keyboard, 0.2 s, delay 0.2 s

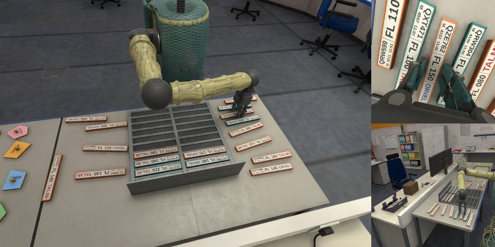R 339 789 758, 0 100 0, 31 0 -95, 40. Base. Camera 817, 4 77 64, 100 -5 0

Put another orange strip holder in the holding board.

> x18
